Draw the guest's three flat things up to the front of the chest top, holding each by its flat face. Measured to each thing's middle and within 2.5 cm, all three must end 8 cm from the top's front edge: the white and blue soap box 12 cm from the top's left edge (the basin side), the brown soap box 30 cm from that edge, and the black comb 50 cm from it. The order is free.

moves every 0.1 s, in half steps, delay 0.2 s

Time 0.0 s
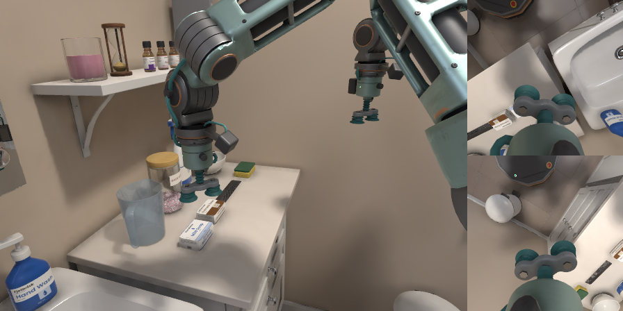C520 R580545423500600500409500458040e649471415 L485563369500600499409500458040e549469368

hold
L498502510500494500500
L493504527500484500500
L487508551500476500500
L480514576500468500500
L478518593502464501500
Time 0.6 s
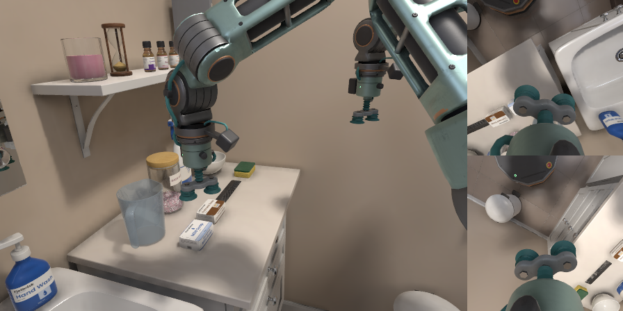C520 R580545423500600500409500458040e649471415 L484563373500600499413500450040e548470368

L476518596502464501500
L476516596503464499500
L476516598502462501500
L476516596502462501500
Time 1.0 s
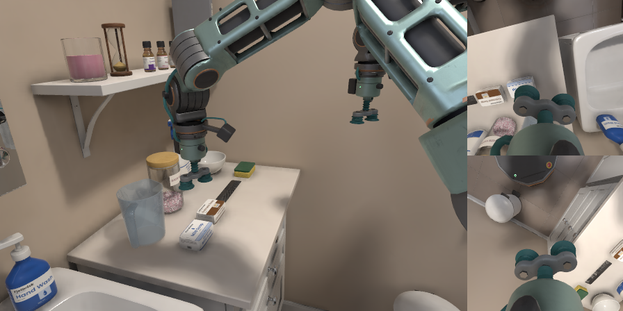C520 R579545424500600500409500458040e649471415 L479567393501600499429500429040e542474370

L477516595502464501500
L480514578502464501500
L485510556502464501500
L493504532502474501500
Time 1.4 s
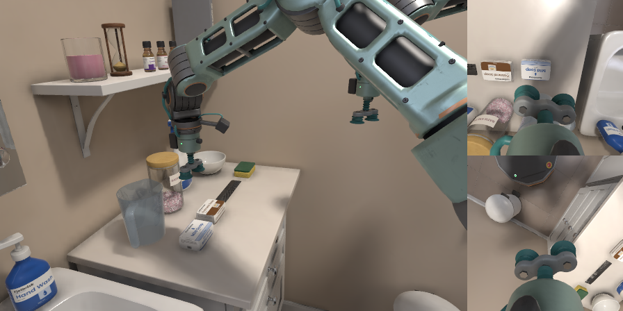C520 R579545423500600500409500458040e649471415 L474570414500600499451499413040e532482373

L500500511
L499498502502498501500
L500500500
hold
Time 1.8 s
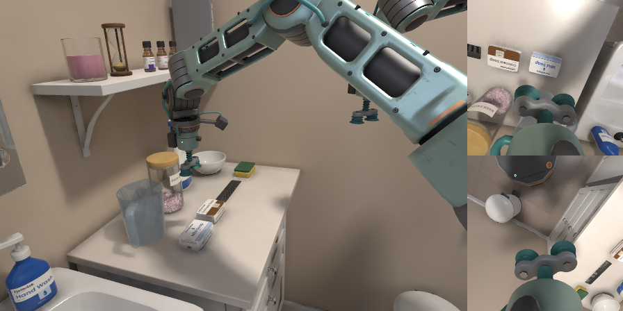C520 R580545423500600500409500458040e649471415 L473571420500600500465500406040e528487373

R500504500 L500504500
R500512500e500514500 L500512500e501514503
R500526500e501528498 L501526498e501530503
R500538500e501538498 L500538500e502540501
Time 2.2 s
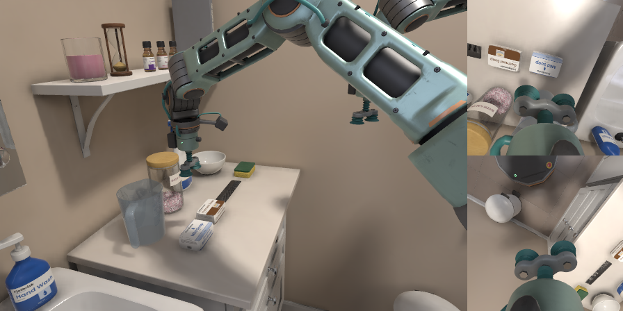C520 R579545423501600500409501458040e649471415 L473572420500600500465500406040e528487373

R500548500e501544503 L500548500e499544502
R500554500e499548506 L500554500e498548504
R500548500e500544504 L500548500e499546502
R500540500e500540500 L500540500e500540500
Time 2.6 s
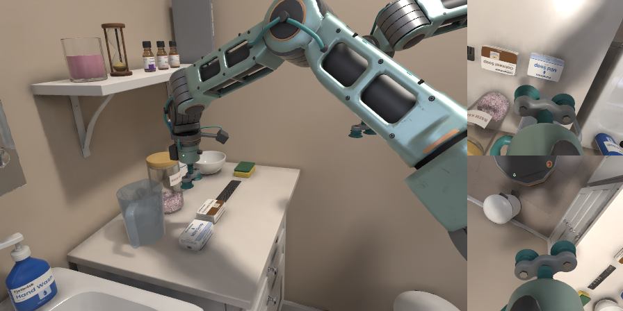C520 R580555423501600500409501458040e649479416 L473582420500600500465500406040e528495374

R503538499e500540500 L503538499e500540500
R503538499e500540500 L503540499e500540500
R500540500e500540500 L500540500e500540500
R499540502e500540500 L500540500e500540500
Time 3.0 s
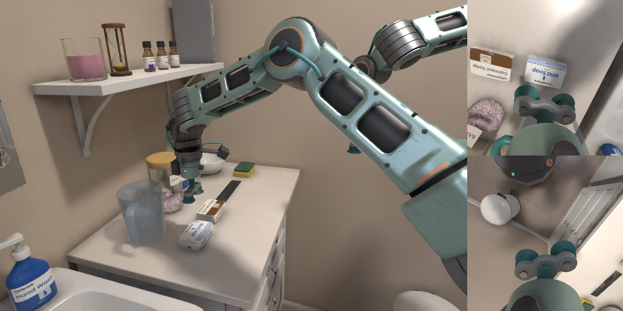C520 R580564423501600500409501458040e649488416 L473591420500600500465500406040e528504374

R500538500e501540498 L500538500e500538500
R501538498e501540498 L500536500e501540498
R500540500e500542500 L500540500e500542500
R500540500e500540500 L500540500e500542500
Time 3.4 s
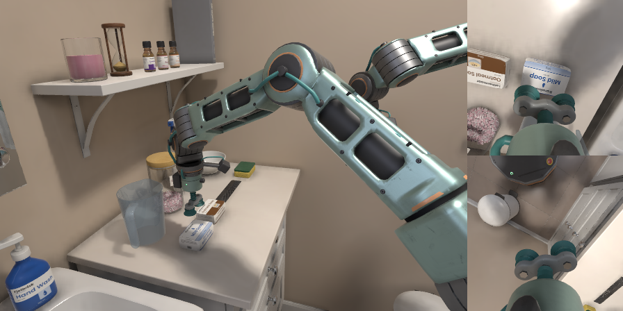C520 R580573423501600500409501458040e649497416 L473600420500600500465500406040e528513374

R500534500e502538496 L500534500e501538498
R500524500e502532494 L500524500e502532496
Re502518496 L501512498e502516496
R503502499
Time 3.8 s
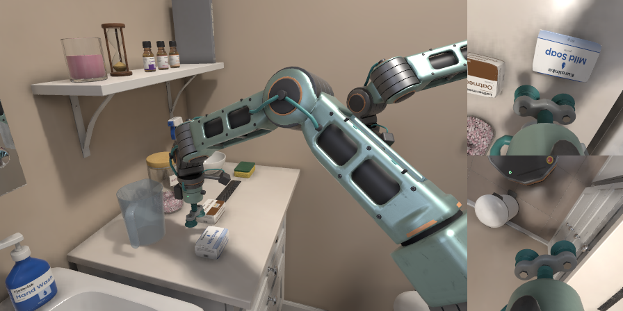C520 R579581423501600500409500458040e649506416 L473608420500600500465500406040e528522374

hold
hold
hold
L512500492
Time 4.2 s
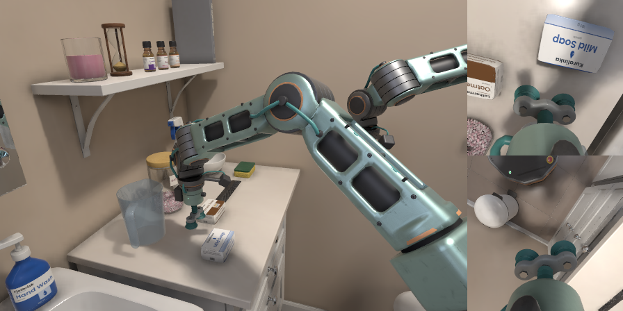C520 R580582423500600500409500458040e649508415 L473609420500600500465500406040e528524374

R500500500 L528500481500498500500
L546502469500496500500
L557506459500496500500
L557514459
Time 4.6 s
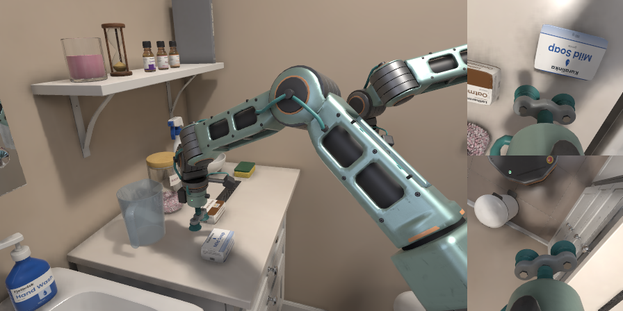C520 R579582423501600500409501458040e649508415 L476609417500600500466500406040e531522374

L549524467500498500500
L528528481
L509530493
L501526498
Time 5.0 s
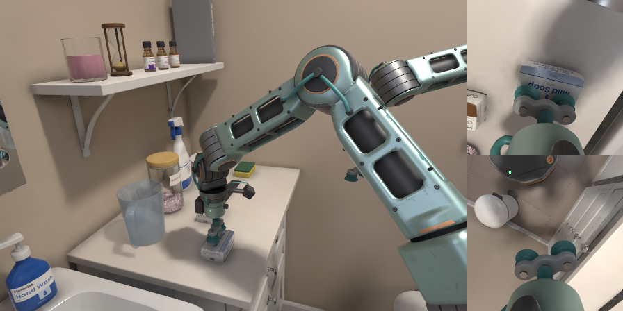C520 R580582423501600500409500458040e649508415 L488613409500600501468500405040e541515374

L500518500
L500510500
hold
hold
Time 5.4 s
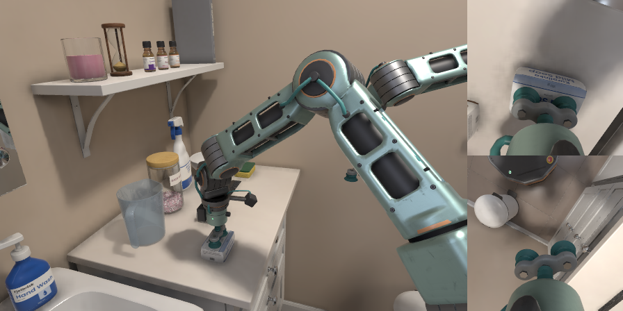C520 R580582423500600500409500458040e649508415 L488617409500600500468500405040e540517375

L500504500500500500460
hold
hold
hold
hold
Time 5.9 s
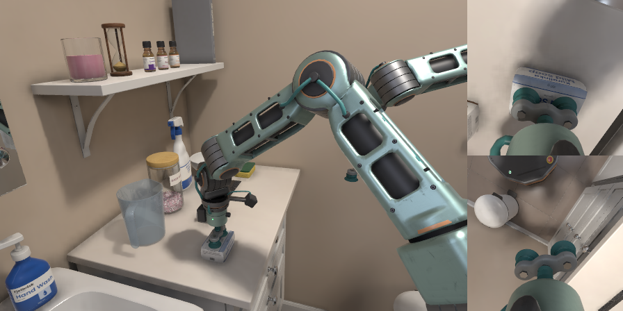C520 R580582423500600500409500458040e649508415 L488617409500600501468500405000e540517375

hold
hold
hold
L503490499
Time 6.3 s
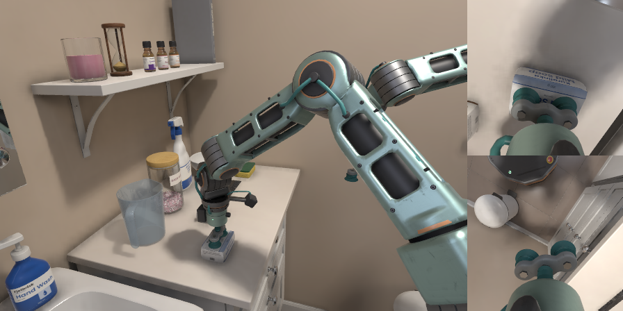C520 R580582423500600500409500458040e649508415 L488617409500600501468500405000e540517375

L510480496
L530478487
L546486478
L544502478e535488504
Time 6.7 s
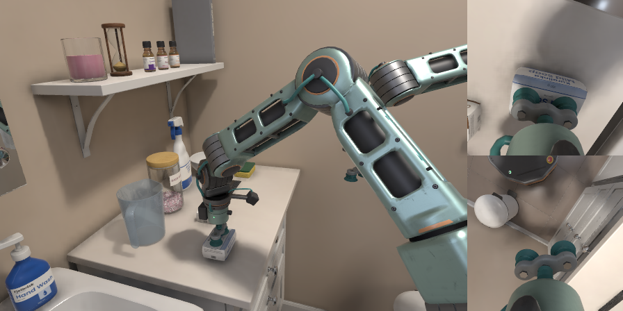C520 R579582424501600500409501458040e649508415 L490615408500600500468500405000e542515375

L530516485
L514520493499500497500
L503516497499500497530
L500508500500500500500
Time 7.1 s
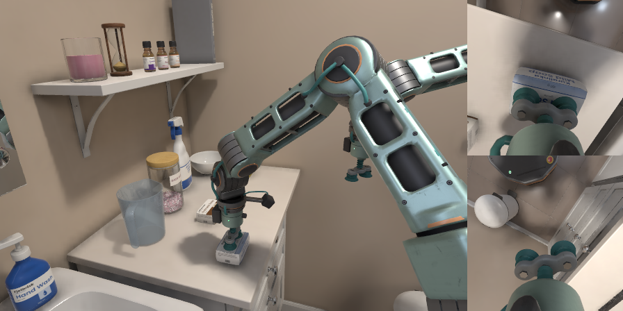C520 R580582423500600500409500458040e649508415 L498616404500600500468500405000e549512375

hold
hold
hold
hold
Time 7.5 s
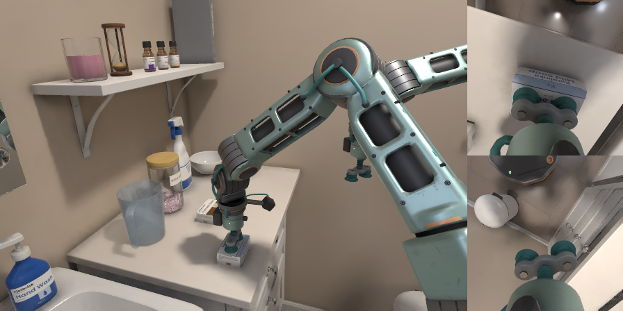C520 R580582423500600500409500458040e649508415 L498617404500600500468500405040e549513375

L498484504502500501500
L495464511504500502500
L484456537505500504500
L474456567507502505500
L465470587507502505500
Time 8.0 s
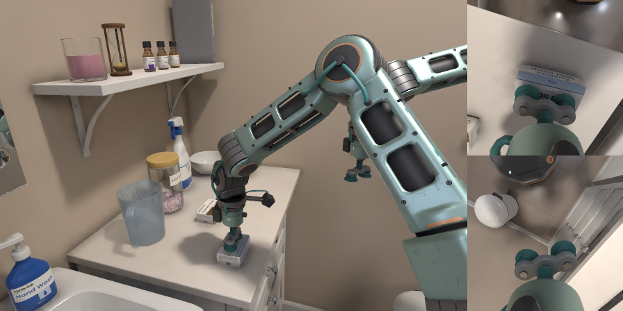C520 R580582423501600500409500458040e649508415 L497612406499600502468501405040e549511373

L461486596507502505500
L459496600508500506500
L461500601508500506500
L463502597508502506500
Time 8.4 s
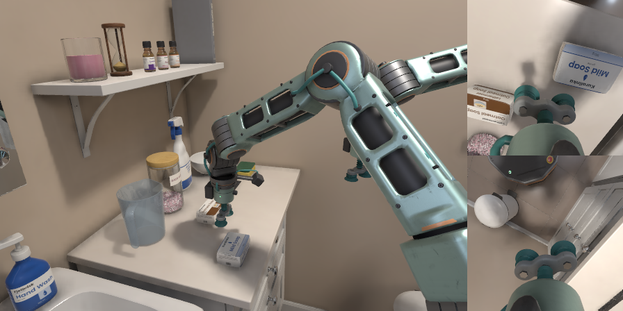C520 R580582423500600500409500458040e649508415 L491607422496600506467504406040e544515375

L463506591508502506500
L470510570
L481514544
L493510521
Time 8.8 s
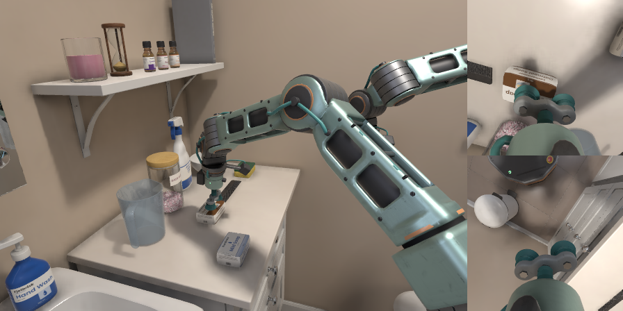C520 R580582423500600500409500458040e649508415 L483607443492599511466508406040e535528381

hold
L500500500502500501500
L500500500
L500502500
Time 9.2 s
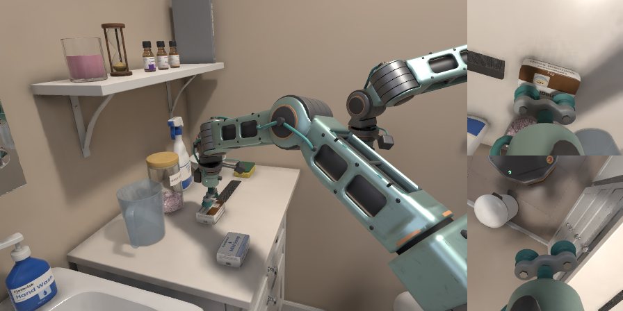C520 R580582423500600500409500458040e649508415 L480609450492599512466508406040e531534383

L501514503
L501524503
L500528504
L498526506
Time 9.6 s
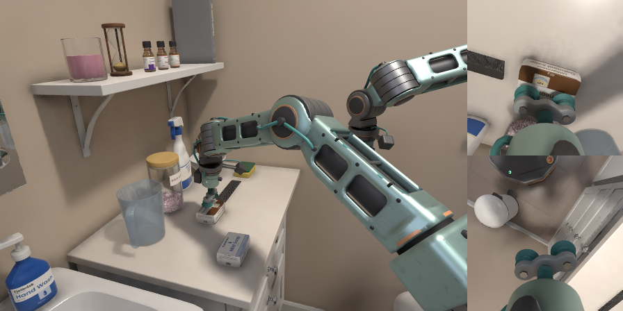C520 R580582423501600500409500458040e649508415 L480611450491599512466509406040e531535383

L496522505
L497518503
L497510501
hold
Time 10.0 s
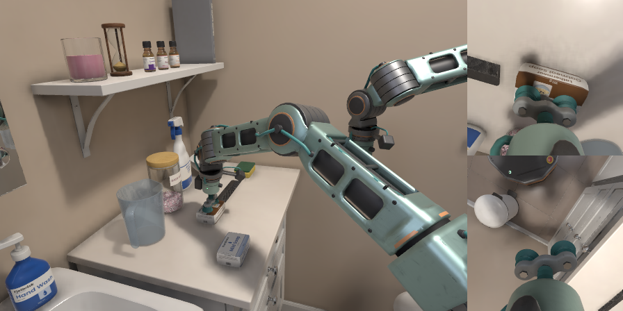C520 R580582423500600500409500458040e649508415 L480616451491599512466509407040e530538384

L500502500500502500460
hold
L500504500500500500500
hold
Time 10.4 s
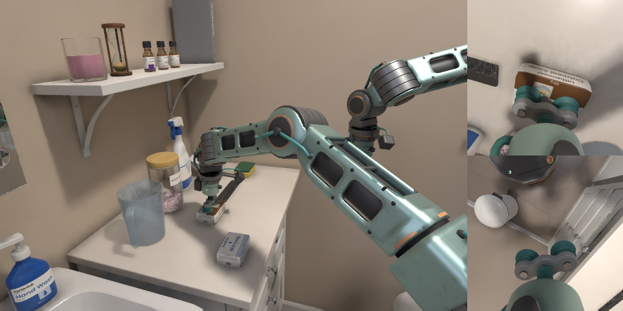C520 R580582423500600500409500458040e649508415 L480617451491599512465509407040e530539385

hold
hold
hold
hold
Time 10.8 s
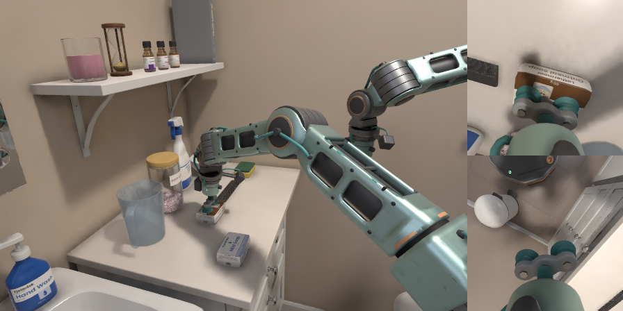C520 R580582423500600500409500458040e649508415 L480617451492599512465509407000e530539385

L509486499
L523472497
L556470491502500501500
L588478483
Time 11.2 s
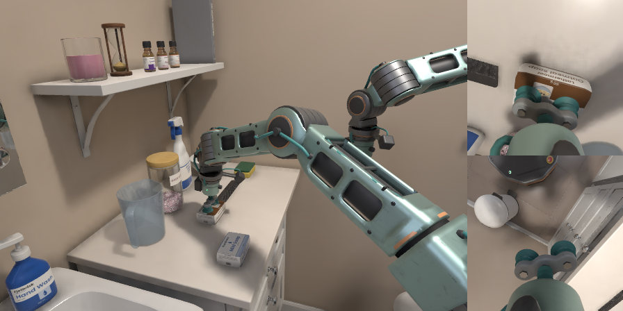C520 R580582423501600500409500458040e649508415 L480616451492599512465508407000e530539384

L604488481e588438503
L606498482e588452503
L589514486e571468502
L564524488e548484505
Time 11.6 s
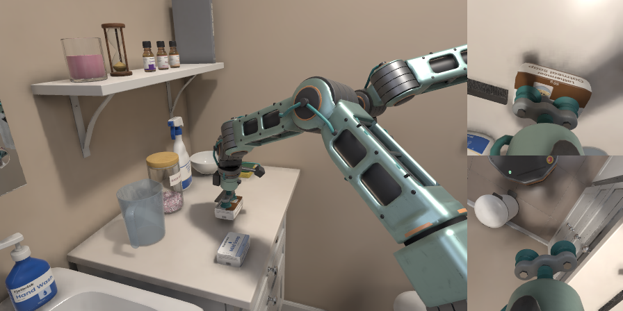C520 R580582423501600500409500458040e649508415 L497612448491599512465509407000e544526384

L535524493e525498507
L512520497503500499530e510504507
L503512499e501504503
hold
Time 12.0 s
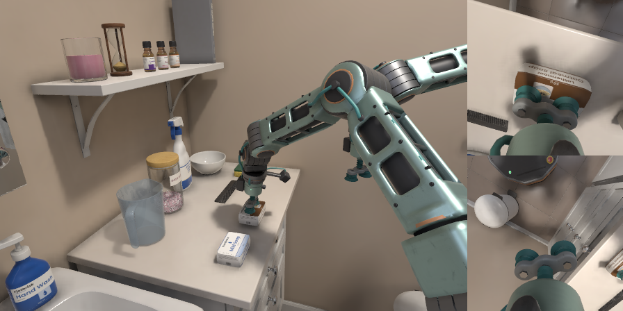C520 R580582423501600500409500458040e649508415 L511616445491599512465508407000e555522385

hold
hold
hold
hold
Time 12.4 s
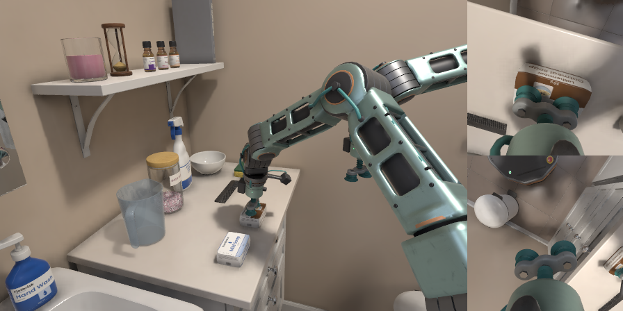C520 R580582423500600500409500458040e649508415 L512617445492599513465509407040e556522385

hold
L499486502502500501500
L494468508504500502500
L480458531506500502500
L464458554509500504500
L452472571511500505500
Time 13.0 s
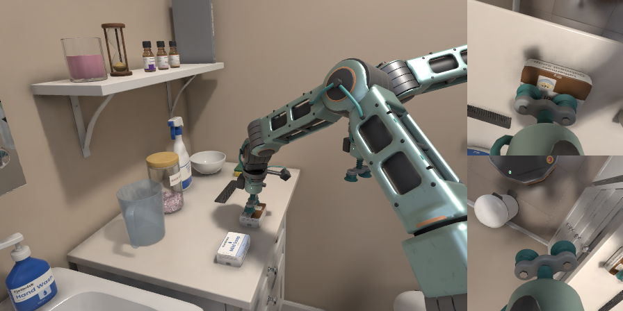C520 R580582423500600500409500458040e649508415 L511613446491598515465511407040e556521384

L446486581511500505500
L444498585511500505500
L444504585511500505500
L447518578511500505500
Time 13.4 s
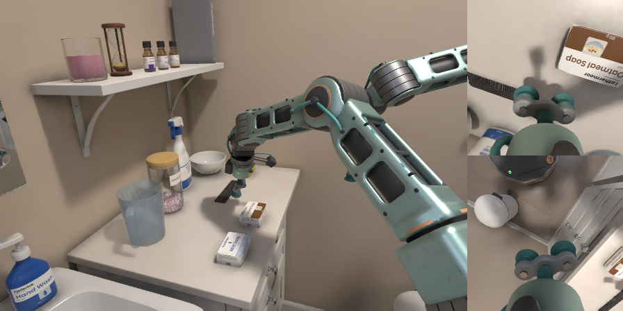C520 R580582423500600500409500458040e649508415 L500607462488597522465516408040e547527386

L457534566509500504500
L470540544507500503500
L485538520
L495522507
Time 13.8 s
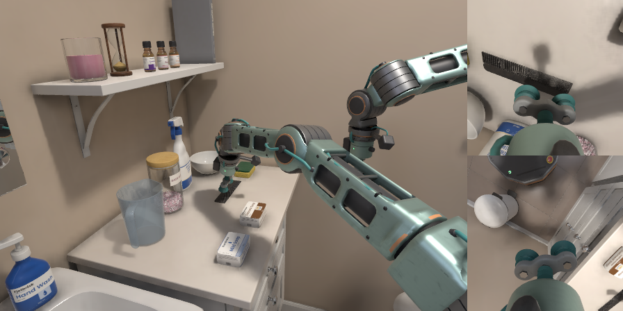C520 R580582423500600500409500458040e649508415 L491612478486595528464521409040e535550392

hold
hold
hold
L501514498498500499500
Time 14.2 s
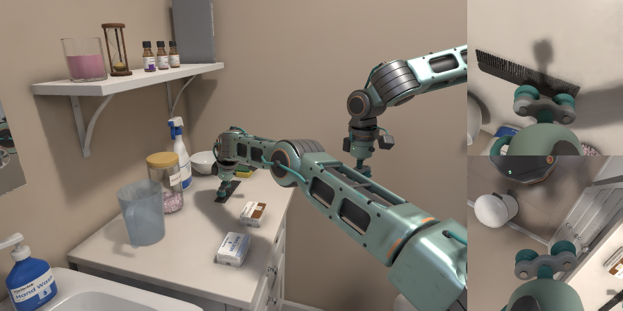C520 R580582423500600500409500458040e649508415 L489616480485595529464522409040e532558393

L502528496496500498500
L499532502
L496528509498502499500
L495522511
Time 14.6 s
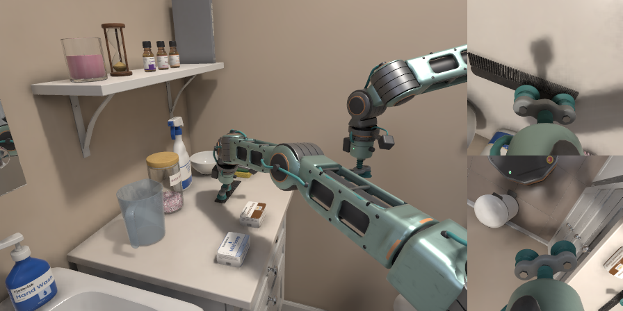C520 R580582423500600500409500458040e649508415 L489621480486595527464521409040e532562393

L494518508500500500500
hold
hold
L500502500
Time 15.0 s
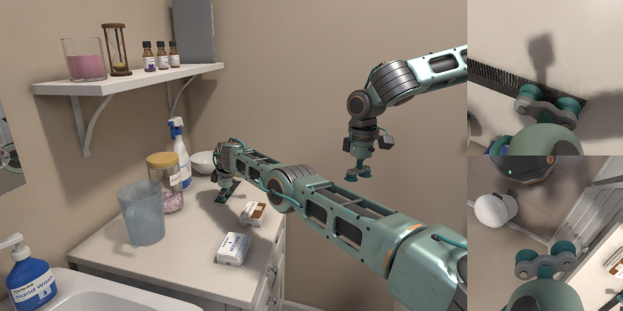C520 R580582423500600500409500458040e649508415 L489624481487595527464521409040e531573393

L500502500500498500460
hold
hold
hold
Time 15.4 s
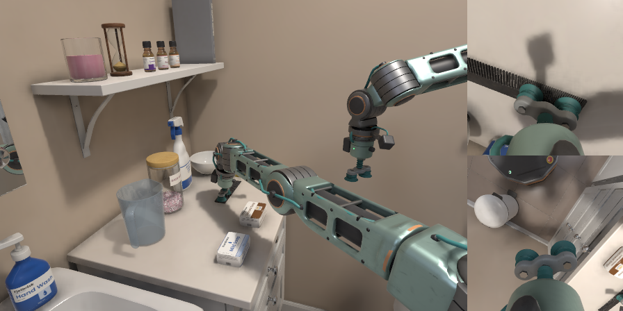C520 R580582423500600500409500458040e649508415 L489624481487595527464520409040e531574393

hold
L499502502
hold
hold
